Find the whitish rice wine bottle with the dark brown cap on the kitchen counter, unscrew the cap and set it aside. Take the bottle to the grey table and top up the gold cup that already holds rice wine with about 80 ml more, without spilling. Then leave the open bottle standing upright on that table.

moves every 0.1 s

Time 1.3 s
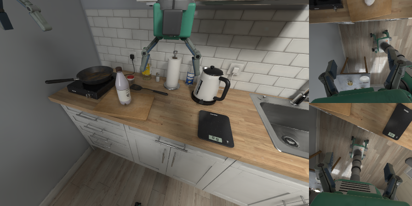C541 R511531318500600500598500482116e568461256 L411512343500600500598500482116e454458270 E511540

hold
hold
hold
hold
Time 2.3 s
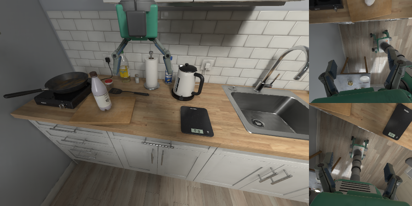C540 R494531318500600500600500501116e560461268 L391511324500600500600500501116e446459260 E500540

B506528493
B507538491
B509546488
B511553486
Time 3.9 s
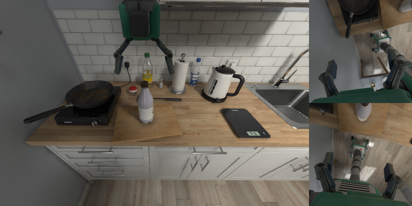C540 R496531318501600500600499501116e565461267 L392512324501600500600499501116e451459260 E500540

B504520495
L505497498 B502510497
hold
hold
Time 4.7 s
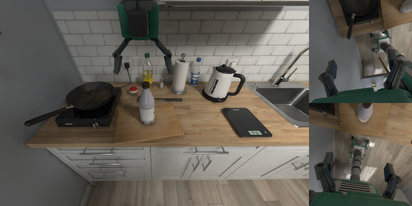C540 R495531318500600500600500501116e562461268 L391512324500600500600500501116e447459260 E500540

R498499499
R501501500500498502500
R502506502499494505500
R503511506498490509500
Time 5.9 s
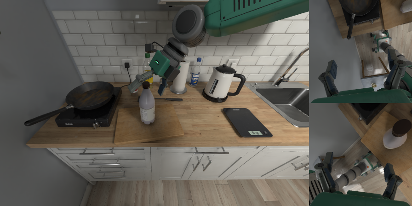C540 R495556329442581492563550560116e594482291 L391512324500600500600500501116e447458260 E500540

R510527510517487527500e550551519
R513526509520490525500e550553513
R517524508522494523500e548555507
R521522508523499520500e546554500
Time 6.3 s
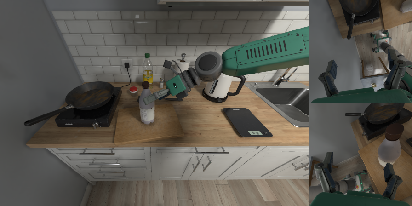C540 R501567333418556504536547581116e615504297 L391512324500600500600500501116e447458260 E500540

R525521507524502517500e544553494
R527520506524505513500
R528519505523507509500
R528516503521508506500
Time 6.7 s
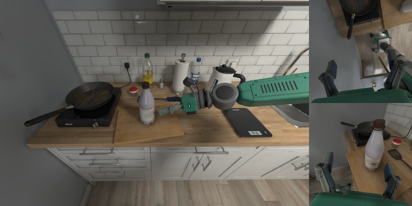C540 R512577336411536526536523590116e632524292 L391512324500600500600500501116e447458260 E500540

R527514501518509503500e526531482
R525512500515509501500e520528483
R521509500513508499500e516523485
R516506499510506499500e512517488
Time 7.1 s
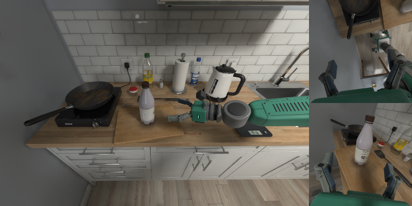C540 R522581337414528543546506589116e642535285 L391511324500600500600500501116e446458260 E500540

R510503499506504499500e508510492
R505502499503502499500e502506497
Re500502500
hold
hold
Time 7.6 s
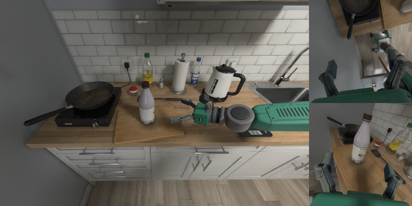C540 R525582337416526548549500587116e644538282 L391511324500600500600500501116e446458260 E500540

hold
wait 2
R498497498
hold
hold
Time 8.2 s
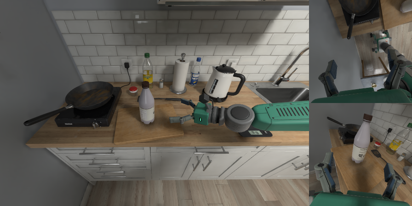C540 R525582337416526548549500587116e644537282 L391511324500600500600500501116e446458260 E500540

R498499499 L505501500500508500460
R496500500 L512504502500518500460
R493502502 L523508506500528500460
R491504503 L533511509500535500460
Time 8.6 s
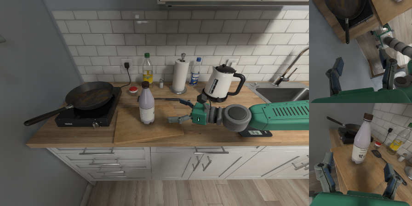C540 R523583338416526547549500587116e642538284 L396513326500600500597500477089e447458258 E500540

R490505504 L540513512500538500475e509499496
R490505504 L543515512500539500500e509500497
R490505505 L545516513501539499500e507500498
R489506505 L544516513501539499500e501500499
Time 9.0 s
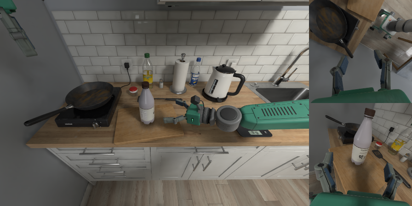C540 R519587340416526547549500587116e639540288 L417522333500600500563500422064e451458255 E500540

R488505504 L544515512500539499500e490498500
R489506504 L544515512500538500500e489499503
R488505504 L543515513501538499500e494501508
R489505505 L544515513500539499500
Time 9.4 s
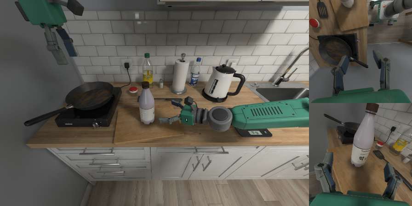C540 R514589343416526547549500587116e634543292 L437529339500600500510500401064e449457255 E500540

R489505505 L544515513500539499500
R489506505 L544516513500539499500e487506519
R489505505 L544516512501539499500e488508522
R488505504 L543515513501538499500
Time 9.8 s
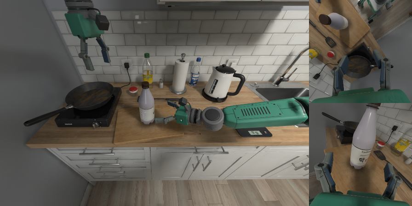C540 R510592345416526547549500587116e630545295 L454535344500600500460500408064e445459262 E500540

R489506504 L543515513500538500500
R490506504 L544515513500539500500
R490505505 L545516512500539499500
R490504504 L544515512500538499500e510521527
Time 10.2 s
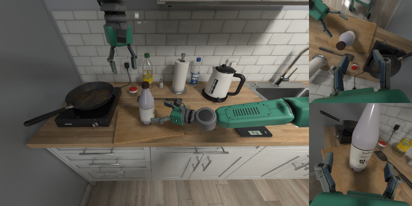C540 R506595347416526547549500587116e625548298 L473542350499600500416499446064e447465272 E500540

R492503502 L540514511501538499500e508523528
R496501500 L536513510501538499500e501524529
R497499499 L526509507500531499500e496521526
L515505504500522499500e493516521
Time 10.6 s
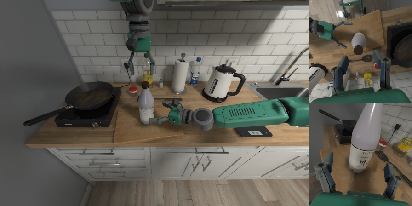C540 R504597348416526547549500587116e623549299 L490548355499600500400499500064e448474282 E500540

L505501501501511499500e493510513
L500499499
L499498498500500500500
L499498498
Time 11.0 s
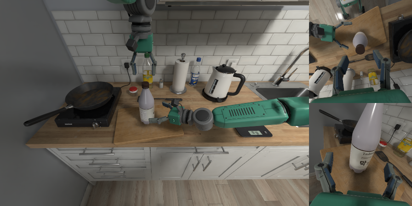C540 R504596348416526548549500587116e623548299 L491548356500600500400500506064e446476285 E500540

hold
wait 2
L498498498
L497497497
hold
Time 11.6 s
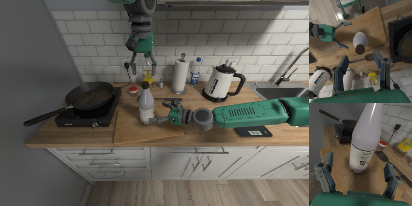C540 R504596348416526547549500587116e623549299 L491548356500600500400500506064e446475284 E500540

hold
L499499498
hold
hold
R497498501 L498500499
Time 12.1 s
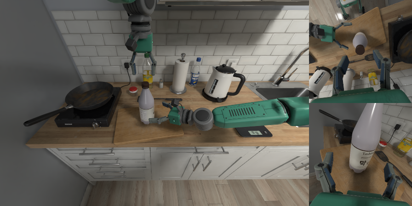C540 R504596348416526548549500587116e623549299 L491548355500600500400500506064e446475284 E500540

R493498503 L498503499
R487499506 L498507499
R482500509 L498510499
R479500511 L498512499
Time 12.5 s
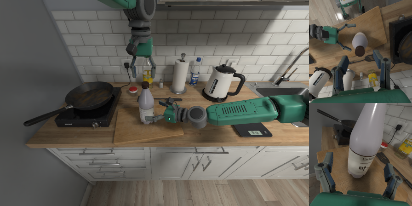C540 R498597352416526547549500587116e619549302 L490552356500600500400500506064e446476285 E500540

R478499511 L498513499
R479499511 L499514500
R481499510 L499514499
R486499507 L499513499
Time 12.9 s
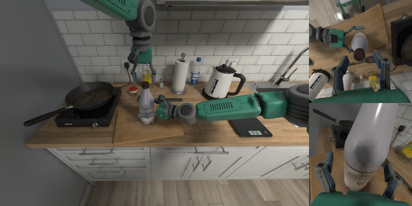C540 R490597357416526547549500587116e610549306 L490559356500600500400500506064e447478287 E500540

R491499503500500500460 L499510499
R496498501500500500460 L499507499
R498498499500500500460 L499504499
hold
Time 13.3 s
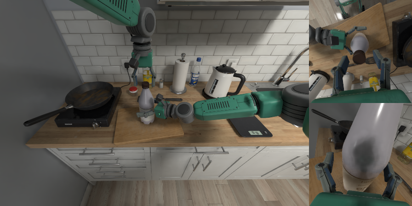C540 R489597358416526547549500587108e608549307 L490562356500600500400500506064e447479288 E500540

R499499498500500500460
R499499499501500500470 L499499498500500500460
L499499498500500500460
L499499498500500500460
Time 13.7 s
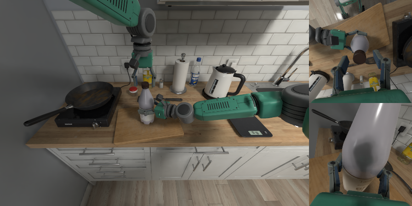C540 R489597358416525547549500587073e608550307 L491562356500600500400500506064e447479288 E500540

hold
L498498499501500499460
hold
R500499499500501500494 L498499499500500500500
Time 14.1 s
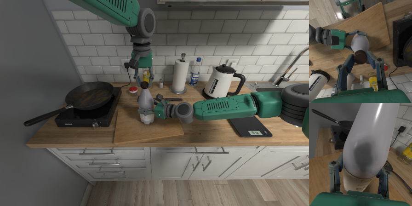C540 R488597358416526547549500587071e608550307 L491562356500600500400500506032e447479288 E500540

hold
R500499499500500500500
hold
hold
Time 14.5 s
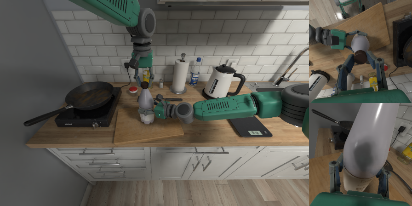C540 R489597358416525547549500587070e608550307 L491562356500600500400500506032e447479288 E500540

hold
hold
L498499499500489500500
L498499499500476500500
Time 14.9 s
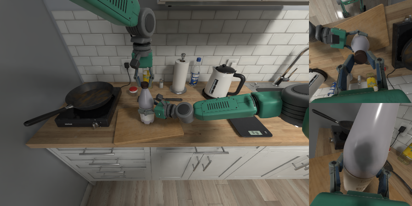C540 R488597358416526547549500587070e608550307 L491562356500600500400500501032e447479288 E500540

L498498499500462500500
L499498499500451500500
L499498499500446500500e515501496
L499498499501446501500e507502500
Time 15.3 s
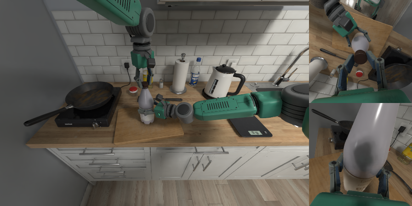C540 R488597358416526547549500587070e608550307 L491562356500600500427500432032e453478285 E500540

L498498499501447501500e502503502
L498498499500447500500e502503502
L498498499500446499500e501503503
L498498499501446500500e500503503
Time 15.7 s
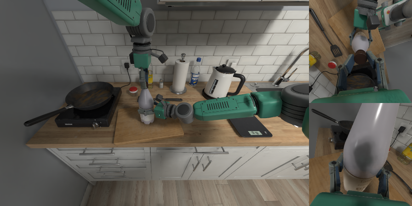C540 R488597358416526547549499587070e608550307 L491562356500600499497499400032e454478285 E500540

L498498499501446500500e500503503
L498498499501446500500e501503502
L498498499501446500500e500503503
L498498499501446501500e502503502
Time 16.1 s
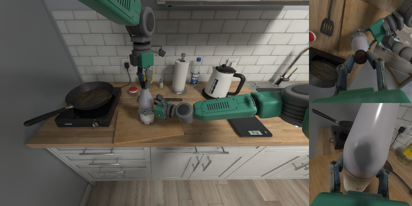C540 R488597358416525547549499587070e608550307 L491562356501600499569499428032e453478285 E500540

L498498499501446501500e502503502
L498498499501446501500e502502502
L498498499501447501500e502502502
L497498499501447501500e503503502
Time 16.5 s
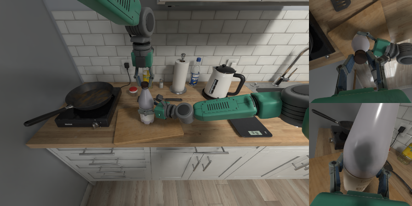C540 R489597358416525547549500587070e608550307 L491562356501600500600499499032e453478285 E500540

L497498498500446501500e502504503
L497498498500446501500e503504503
L498498498500446501500e505504502
L498498498499446501500e504504503
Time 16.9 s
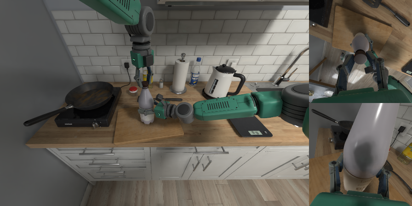C540 R489597358416525547549500587070e608550307 L491561356501600501571499571032e453477284 E500540

L498498498499447501500e501504505
L498498498499447501500e500504504
L498498498500446500500e500505504
L498498498500446500500e501504503
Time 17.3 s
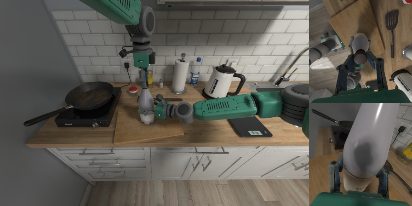C540 R489597358416525547549500587070e608550307 L490561356500600501509499600032e453477284 E500540

L498498498500446500500e503504503
L499498499500446500500
L499499499500447500500e510504500
L499498499500450500500e505504502
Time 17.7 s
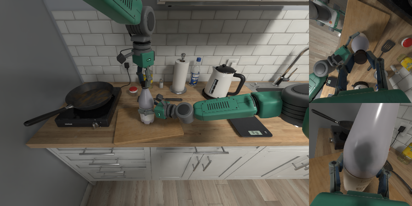C540 R489597358416525548549500587070e608550307 L490561356500600500429500570032e456477283 E500540

L498496499500468500500
L498494499
hold
L499497499
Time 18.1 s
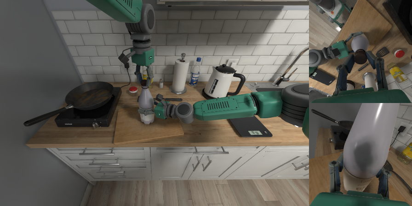C540 R489597358416525548549500587070e608550307 L490560356500600500417500555032e457477282 E500540

hold
hold
L498495498500507500500
L498491498500516500500
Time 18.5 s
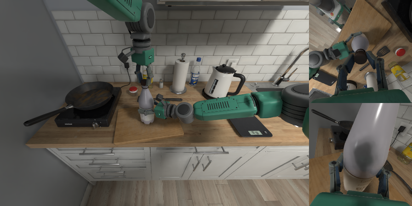C540 R489597358416526547549500587070e608550307 L490559356500600500419500559032e457477282 E500540

L498484499500526500500e486500507
L495481498500533500500e481499507
L478485496500536499500
L460492494500537499500
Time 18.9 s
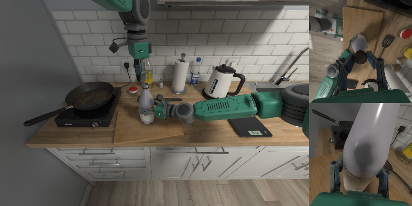C540 R488597358416525548549500587070e607550307 L484553355500600500459500591032e448474283 E500540

L449498493500537500500
L447505492500537500500
L452516493499537500500e454504507
L460528495500537501500e459512512
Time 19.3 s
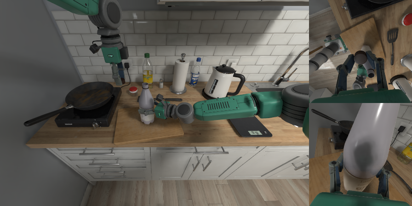C540 R489597358416526548549500587070e608550307 L464558353501600500513500599032e428471282 E500540

L474541496500537501500
R499499499 L488548497500536501500
L497551498500537500500
L500552499500537500500e490532526
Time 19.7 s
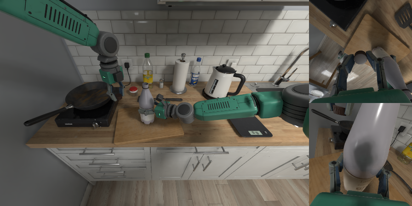C540 R489597358416526548549500587070e608550307 L459579352500600500563500578032e419479290 E500540

L500552499500537500500e491534526
L499552499501535500500e493535524
L499551499501529500500
L499551498500521500500
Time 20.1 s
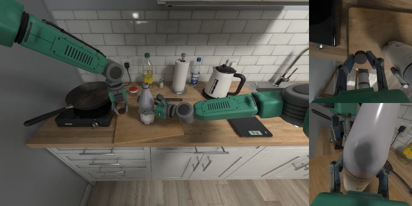C540 R489597358416526548549500587070e609550307 L459599352500600500590500544032e416493299 E500540

L500544499500511500500
L500537499
L500526499e504520510
L499518499
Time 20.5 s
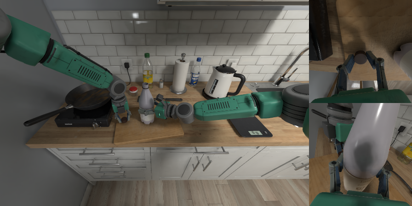C540 R489597358416526548549500587070e608550307 L459616352500600500594501535032e419503305 E500540

L499511499
L500506498500500500524
L500501499
hold
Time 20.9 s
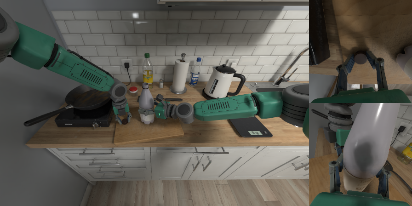C540 R489597358416526547549500587070e608550307 L459620352500600500594500535032e419506306 E500540

L499499499
hold
hold
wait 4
L501498499
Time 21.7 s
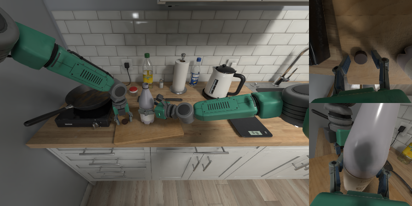C540 R489597358416526547549500587070e608550307 L459620352500600500594500535056e419506306 E500540

hold
hold
hold
L499493499
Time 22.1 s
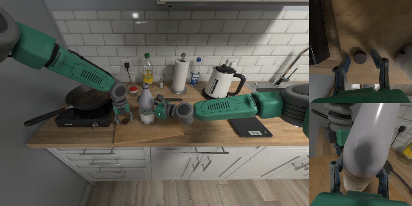C540 R489597358416526547549500587070e608550307 L460620352500600500594500535056e420506306 E500540

R499498499 L499485499
R499496499 L499471499
R499492499 L500460498e491482490
R499483499 L500451498e489478487
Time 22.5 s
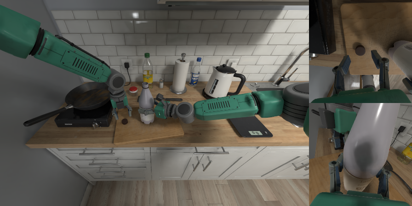C540 R489596357416526547549500587070e608549307 L460606352500600500594500535056e417499302 E500540

R499476498 L499448496e489477485
R501472497 L499447491500501500500e490475483
R502471496 L500449486500503500500e489476482
R507472494500502500500 L500451481500506500500
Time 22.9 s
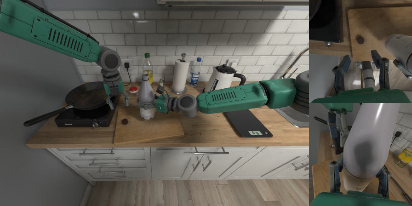C540 R490585357416526548549500587070e609539307 L460585348500600501595500532056e412487294 E500540

R512475489500504500500 L500452476500509500500
R517478484500507500500 L500454472500511500500
R521483480500509500500e513481491 L500455470500511500500e484483477
R524487478500510500500e515486490 L500456469499510500500e484485478
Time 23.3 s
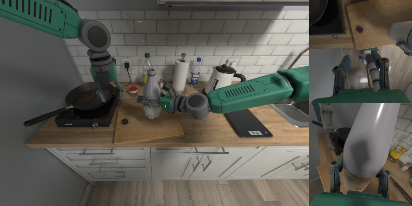C540 R498578350422526557559500581070e614528304 L460565337500600501599500517056e406476282 E500540

R525489479501509500500 L500457470499510500500e486486477
R523489480501509500500 L500459472499510500500e488487479
R521491482500508500500 L500464474499509501500e489491482
R515492486500506500500 L500473481500506500500
